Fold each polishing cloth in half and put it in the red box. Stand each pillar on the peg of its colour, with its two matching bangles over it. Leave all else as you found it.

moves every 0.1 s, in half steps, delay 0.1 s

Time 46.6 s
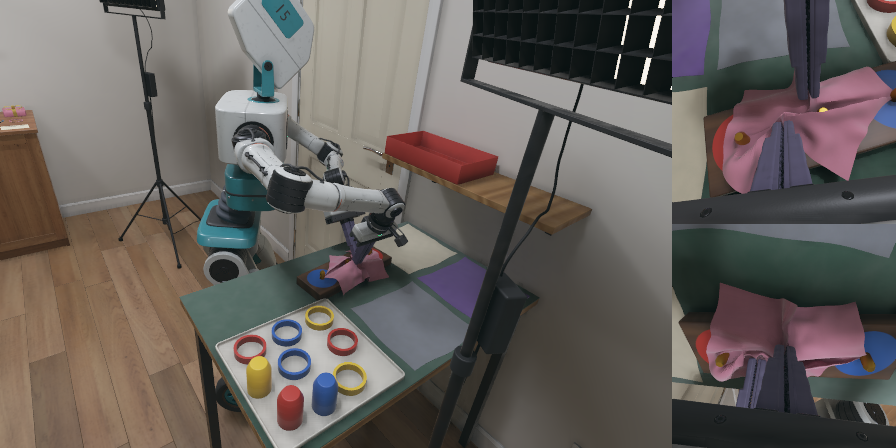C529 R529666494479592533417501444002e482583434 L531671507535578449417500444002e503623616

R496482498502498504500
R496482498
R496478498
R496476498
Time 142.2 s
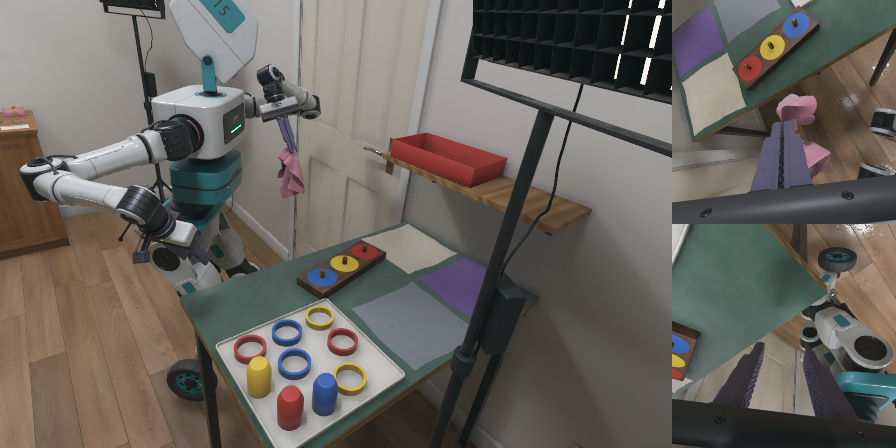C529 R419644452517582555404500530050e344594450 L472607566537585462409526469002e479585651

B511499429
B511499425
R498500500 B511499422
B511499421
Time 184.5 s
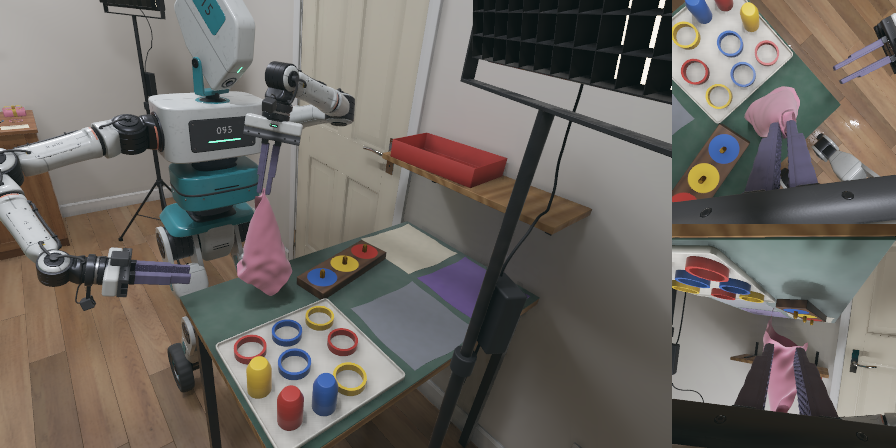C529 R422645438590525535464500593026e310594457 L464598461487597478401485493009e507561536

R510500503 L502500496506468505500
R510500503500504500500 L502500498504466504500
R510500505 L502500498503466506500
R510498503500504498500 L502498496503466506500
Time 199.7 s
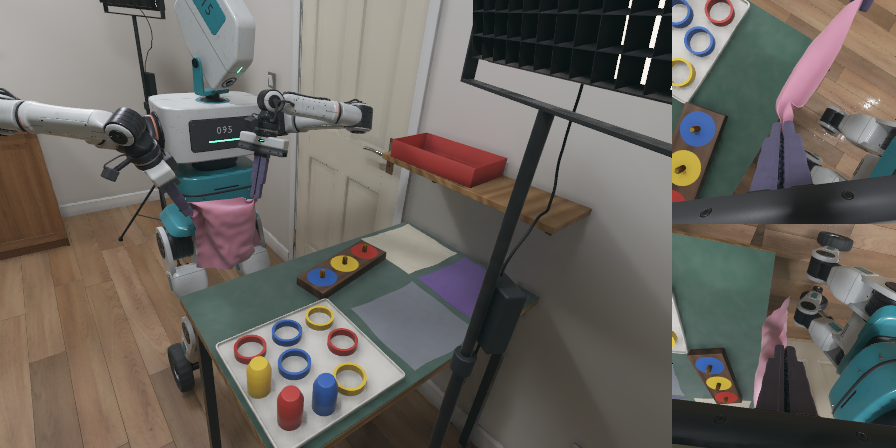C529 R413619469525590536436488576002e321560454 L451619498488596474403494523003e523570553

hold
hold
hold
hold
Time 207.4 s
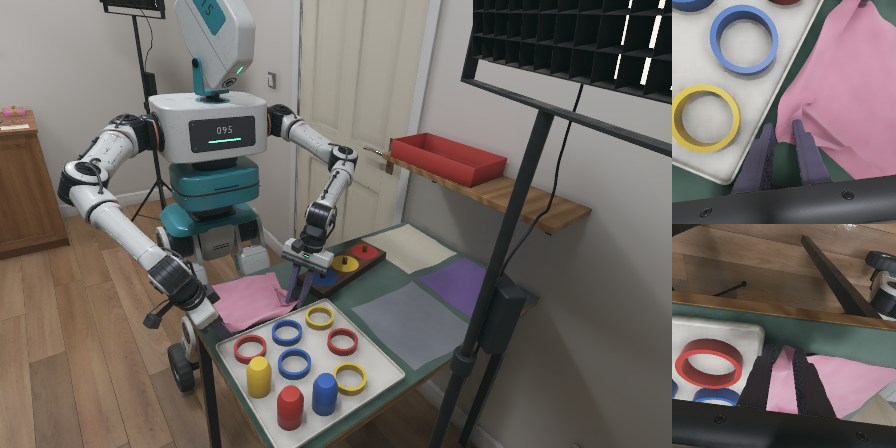C529 R444678425525590536436487575024e369591440 L484678455479597485406485531024e513601538

R487460493 L507458509500508496500
R486456499496502500500 L503454512501514494500
R487456505494504499500e464458499 L499454514501522492500
R485456509492504499500 L497456514501526492500
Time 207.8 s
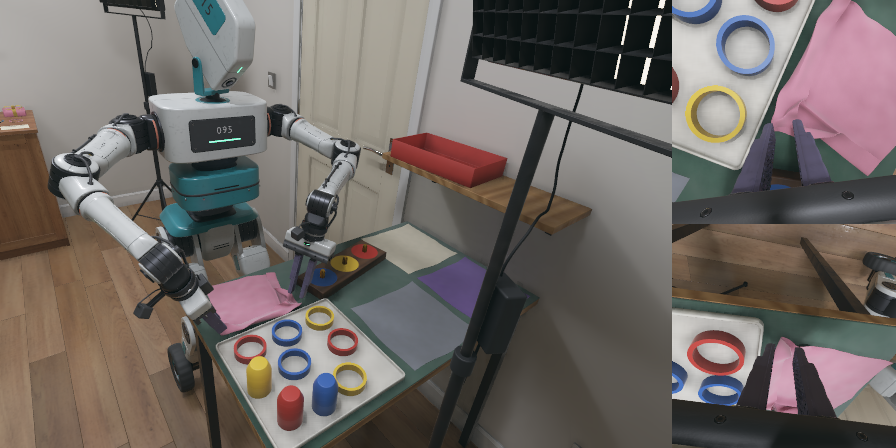C529 R441670423525590535436488576024e365586440 L486670457482597486408488538024e515596539

R485458509492502501500 L497460514501524492500
R489468507494500501500 L497468512503518494500
R493478505 L497476508502512496500
R498490502500500500500 L498488504500506498500
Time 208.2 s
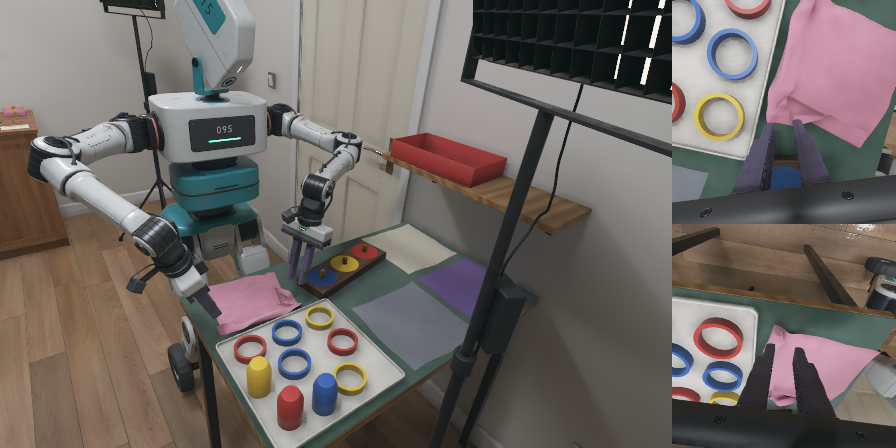C529 R439661425526592529438493578024e358578440 L485661460486598489415493553024e516591539

R500496502
R500500502500500500500
R500500500
hold
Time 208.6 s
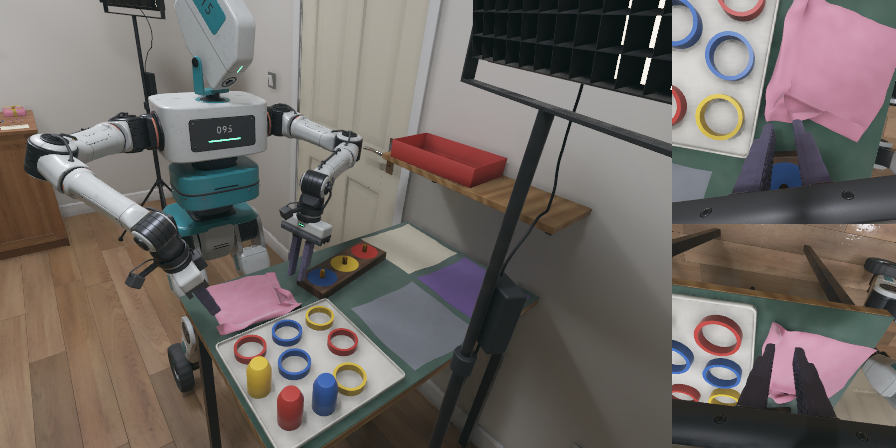C529 R438660425526592528438493578024e357577440 L485659460486598490417494555024e516590539

hold
hold
L498502500
hold
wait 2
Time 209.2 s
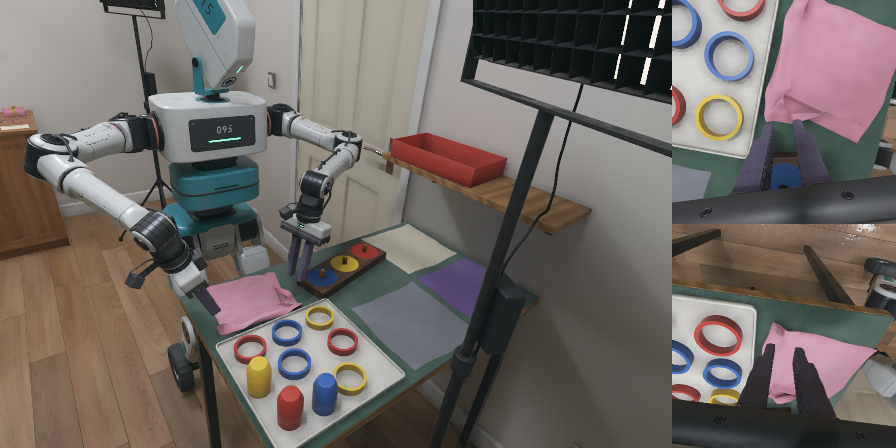C529 R438660425526592528438493578024e357577440 L485660460486598490417494555024e516590539

R498508498497504494500
R496516498493506487500
R490522495488510483500
R491528493486512479500
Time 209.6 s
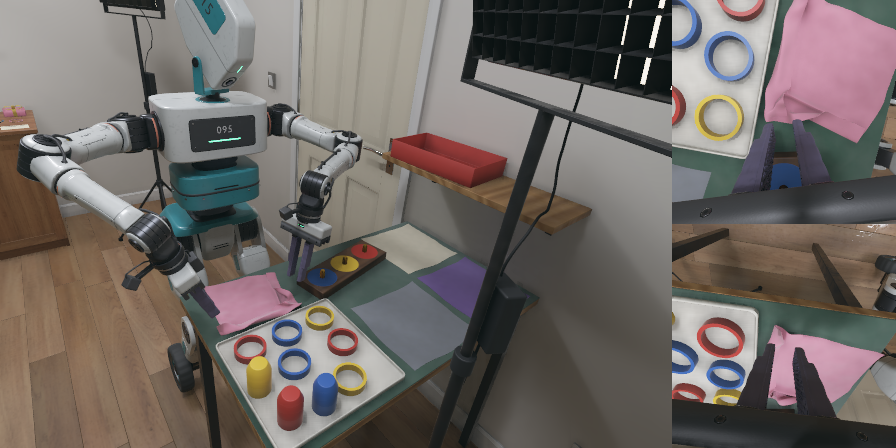C529 R437663425534591522441503581024e349578440 L485660460486598490417494555024e516590539

R494528495486512477500
R498530498486512477500
R506534501492508483500
R514536503497504490500
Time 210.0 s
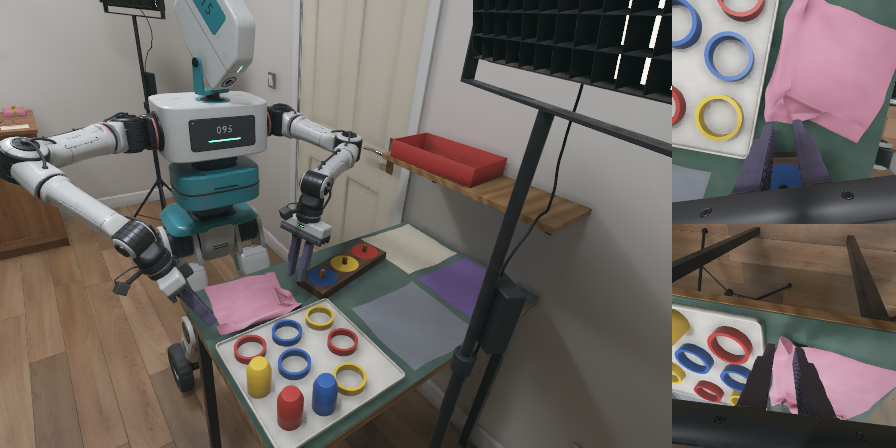C529 R437668424549587511449518584024e340581442 L485659460486598490417494555024e516590539

R520538504499504494500
R522538504499502494500
R518530504498502496500
R510520503498502498500
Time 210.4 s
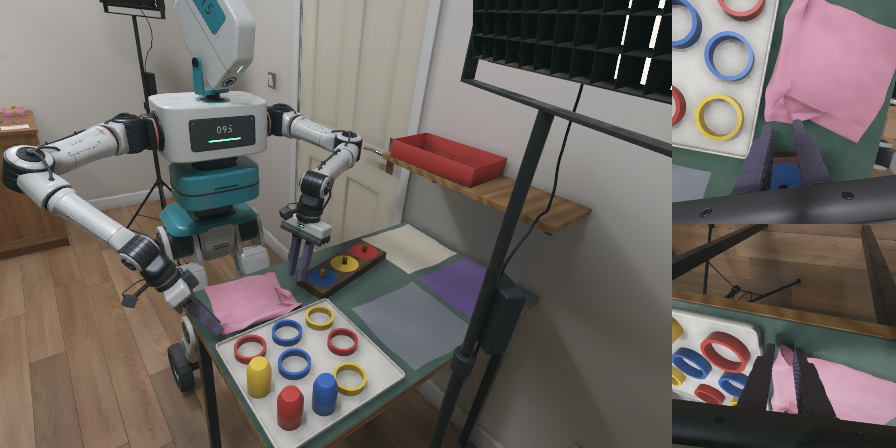C529 R441677425553584509452521585024e341585441 L485660460486598490417494555024e516590539

hold
R502502502
hold
hold
R502500500
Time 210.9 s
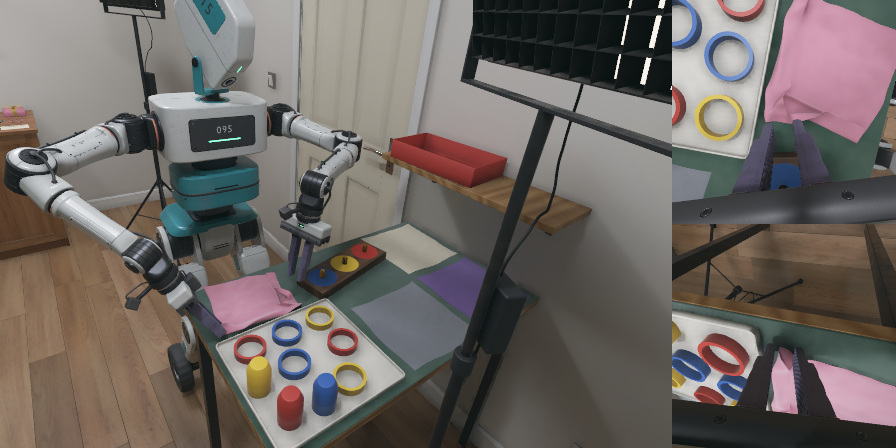C529 R442678425554584508453522585024e342586441 L485659460486598490417494555024e516590539

R502496500
hold
hold
R500498498
hold
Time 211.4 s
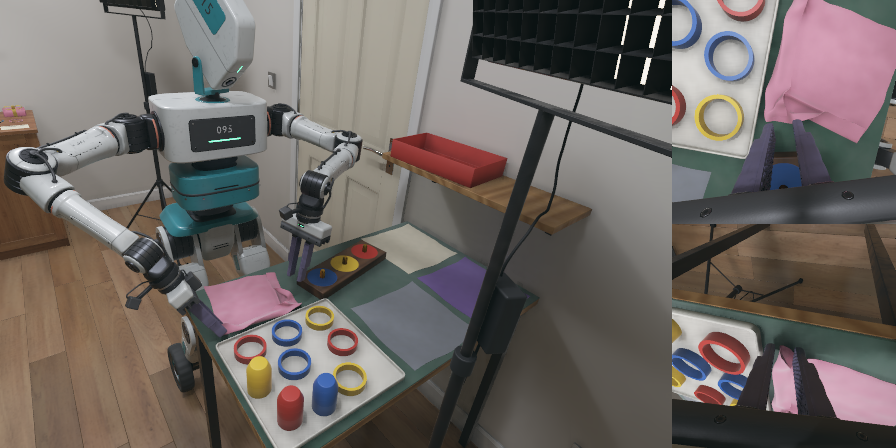C529 R442678425554584508452522585024e343586441 L485660460486598490417494555024e516590539

R500500500
R500500500500500500491
hold
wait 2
R500500500500500500493
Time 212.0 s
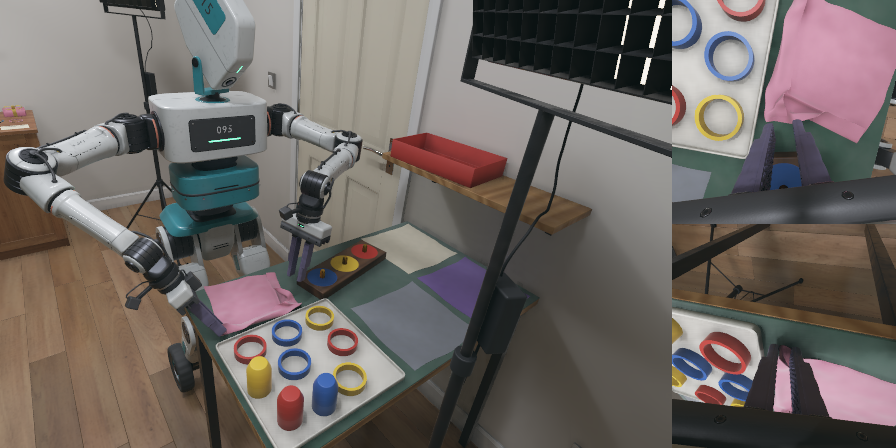C529 R442677425554584508452522585015e343586441 L485660460486598490417494555024e516590539

hold
R500500500500500500497
hold
hold
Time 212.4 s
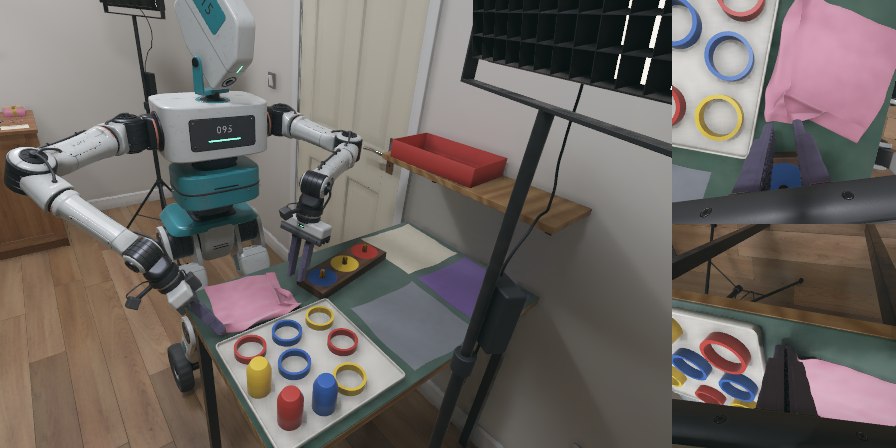C529 R442677425554584508452522585002e343586441 L485660460486598490417494555024e516590539

hold
R500486504500500500497 L498496500500502500500
R499470508 L496490502498502500500
R499454512 L494484501496502498500
R499444514 L492480501496502498500
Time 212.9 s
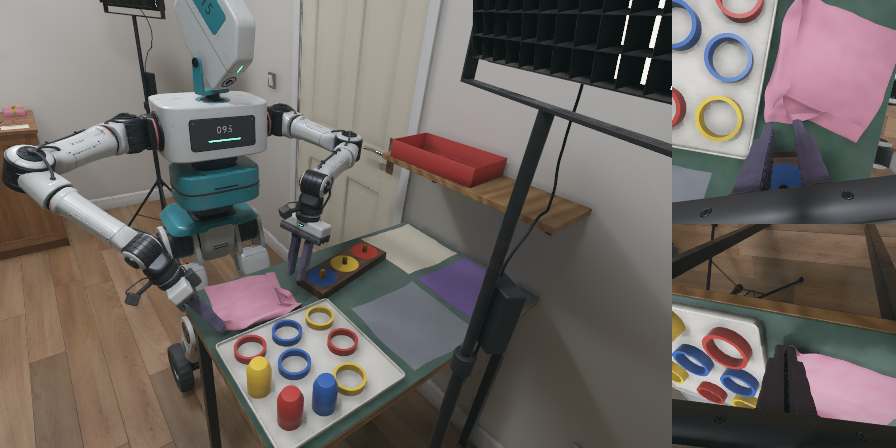C529 R442673426554584508453523585002e341583442 L484658460486598489417495556024e516589540

R499438514 L490478501496504500500
R501438514e485468507 L492480501494504499500
R501438514e487472507 L490480501494504497500
R499438514e483474508 L488480501496502498500
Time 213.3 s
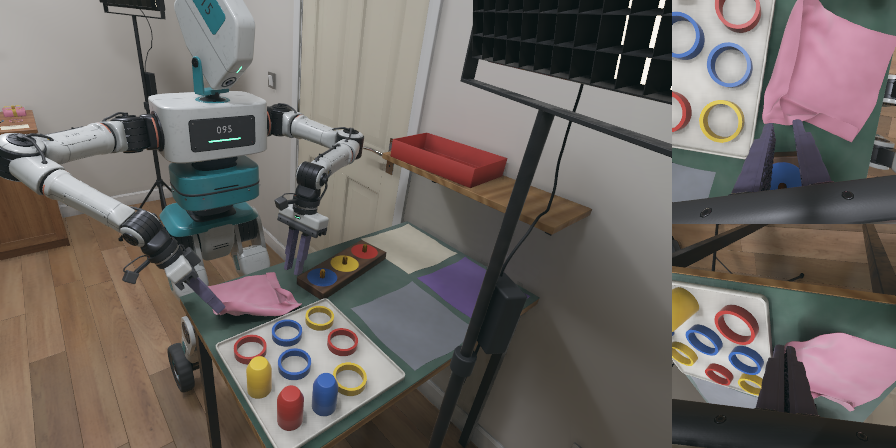C529 R442661429554584508453523585002e338578443 L482654461487598486418497558024e517588541

R495436512502496500500e483476508 L486482499494502501500
R495436510502494500500 L486484501491504505500
R495438510502494502500 L486484501489504507500
R493440507502492502500 L486486499489504509500
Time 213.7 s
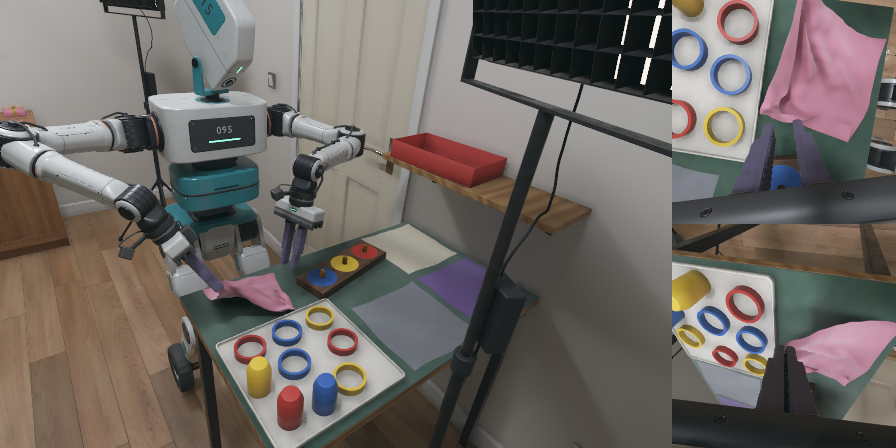C529 R441647431554584509451522584002e334573445 L479650461486597481420500560024e518587542

R491438505500492502500 L484486499489504511500e512502517
R489438505500492504500 L482486498489504511500
R489436507502492504500 L482484498487504509500
R491438507502492502500 L482486500487506509500
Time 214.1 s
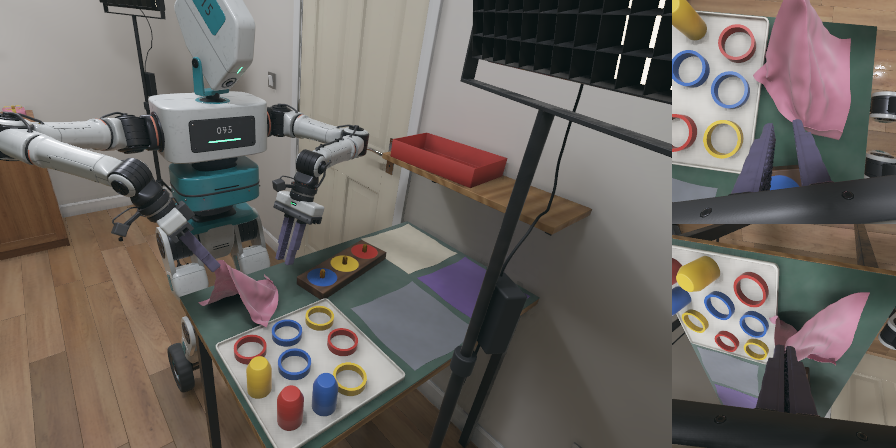C529 R439634433552585512446521581002e333569446 L476647460479594473421500562024e521587547

R491438505502492502500 L482486500489506511500
R489438505502492504500 L482488498489504511500
R490438503500492504500 L480488496487504511500
R490440501500492502500e505474507 L478488498487504511500
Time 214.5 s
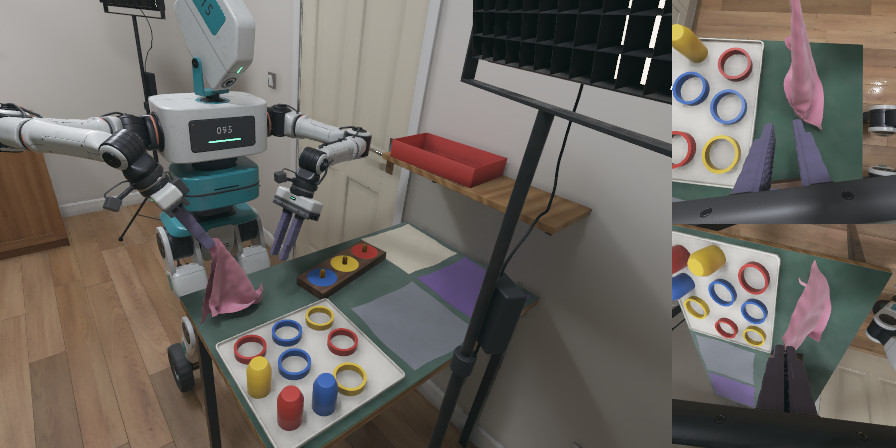C529 R437620434549586516441519578002e333565447 L472644460471589466424500565024e524590551

R488438499500492500500 L476486498487502513500
R486438497500490500500 L472484495485502515500
R486438495500490500500 L472486493483502514500
R487440493500490500500 L471488493483502514500
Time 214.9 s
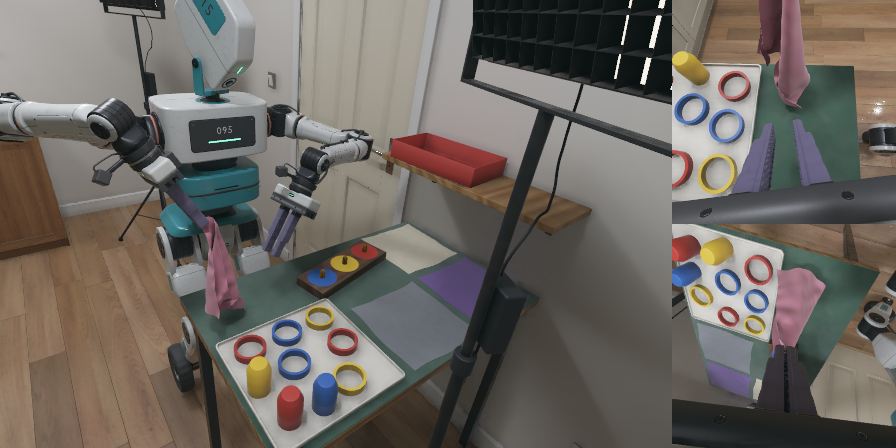C529 R434604434547586519435519574002e334560448 L466640459461581456425500567024e526595556

R486440495502490502500 L471486493482504516500
R486442495500490502500 L471488493485504515500
R490454495500492500500 L478490496487502511500
R492468495 L484492497491500509500
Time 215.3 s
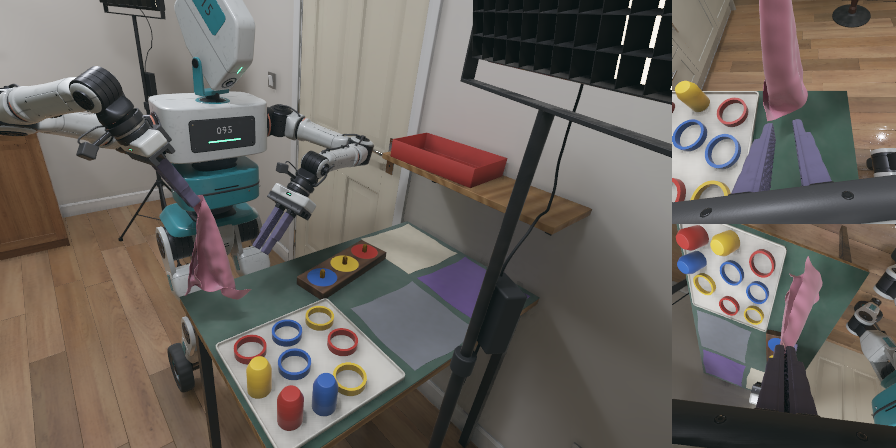C529 R431593433545586522430518569002e336557449 L460638458452571449427500568024e527599559

R496484498500498500500 L492498497495500506500
L498500500
hold
hold
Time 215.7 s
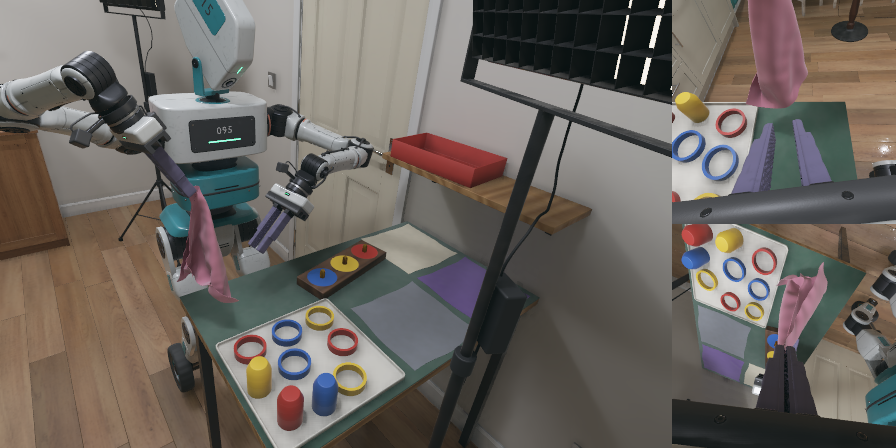C529 R430588432545586523429518568002e337555449 L458637458449567446427500568024e527601560

hold
hold
hold
hold
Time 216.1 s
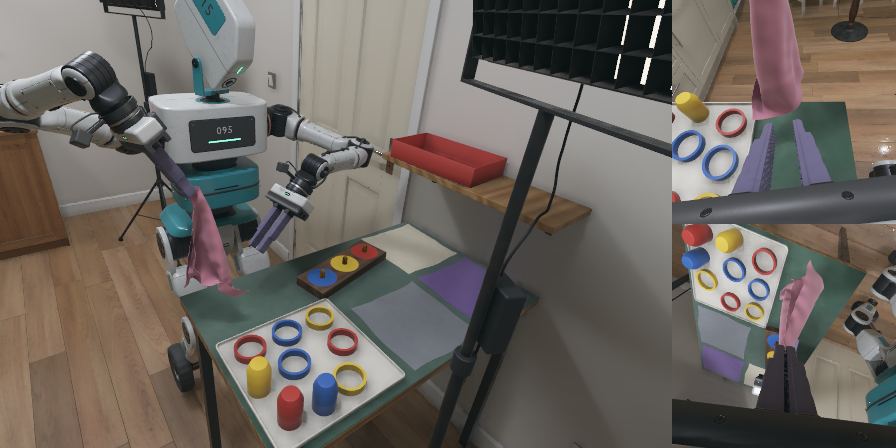C529 R430588432545586523429518568002e337555449 L458637458449567446427500568024e527601560

hold
hold
hold
hold
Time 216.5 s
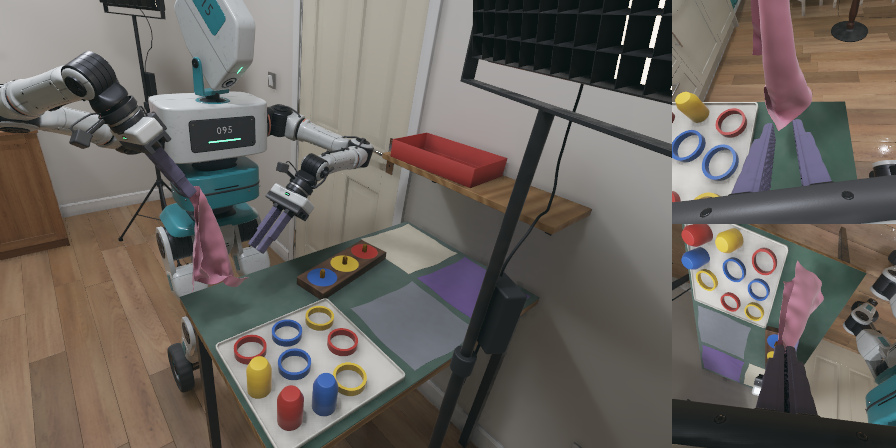C529 R430588432545586523429518568002e337555449 L458637458449567446427500568024e527601560

hold
hold
hold
hold
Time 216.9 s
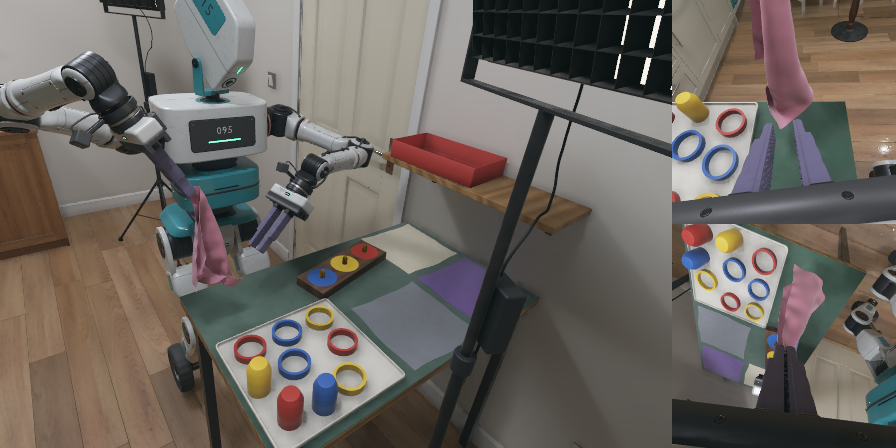C529 R430588432545586523429518568002e337555449 L458637458449567446427500568024e527601560

hold
hold
hold
hold
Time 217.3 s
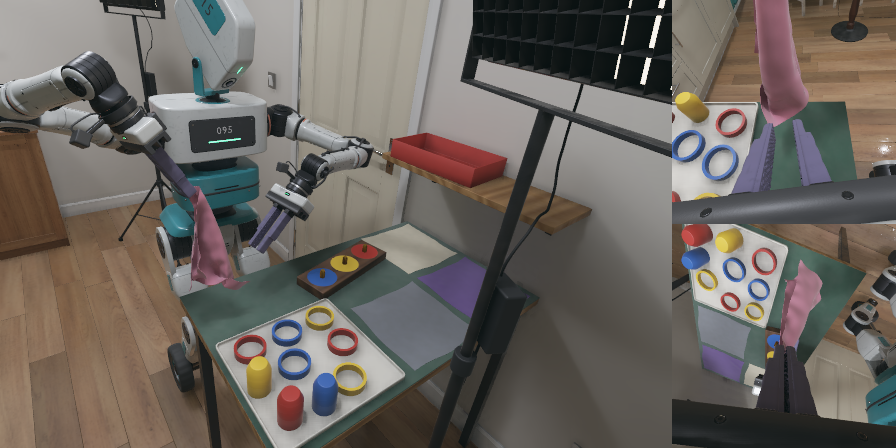C529 R430588432545586523429518568002e337555449 L458637458449567446427500568024e527601560

hold
hold
hold
hold
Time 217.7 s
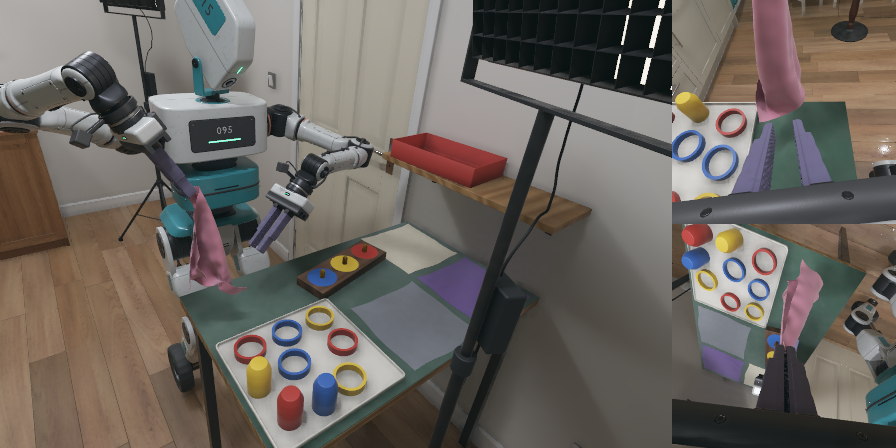C529 R430588432545586523429518568002e337555449 L458637458449567446427500568024e527601560

hold
hold
hold
hold
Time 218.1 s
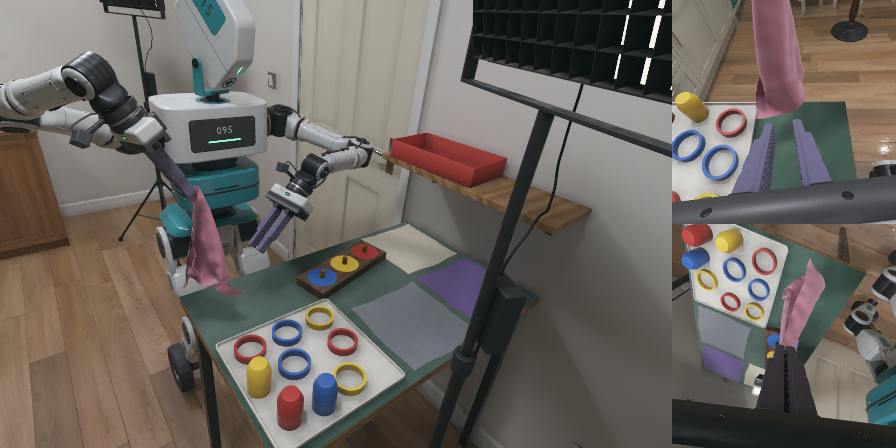C529 R430588432545586523429518568002e337555449 L458637458449567446427500568024e527601560

hold
hold
hold
hold
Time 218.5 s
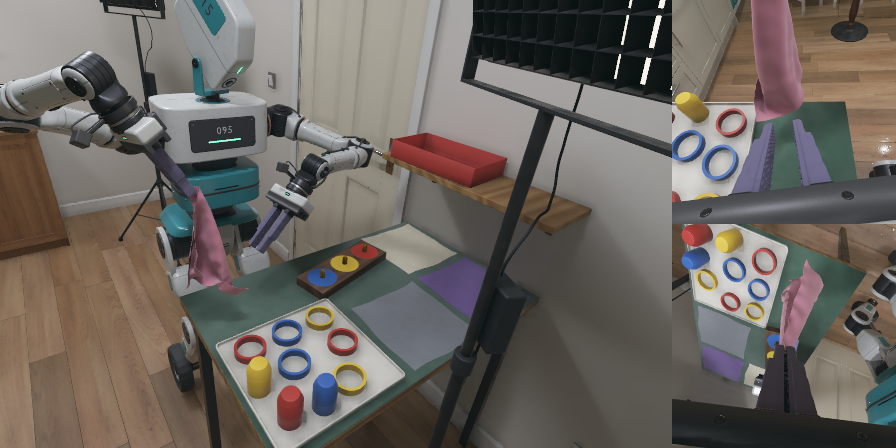C529 R430588432545586523429518568002e337555449 L458637458449567446427500568024e527601560

hold
hold
hold
hold
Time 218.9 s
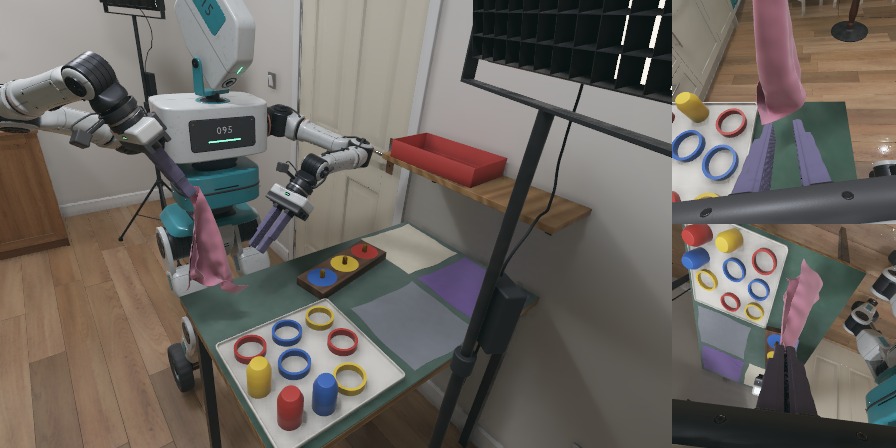C529 R430588432545586523429518568002e337555449 L458637458449567446427500568024e527601560

hold
hold
hold
hold
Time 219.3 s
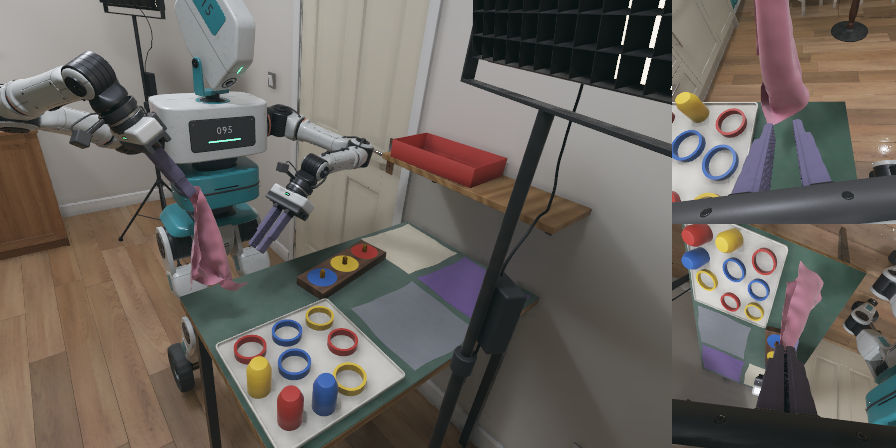C529 R430588432545586523429518568002e337555449 L458637458449567446427500568024e527601560

hold
hold
hold
hold
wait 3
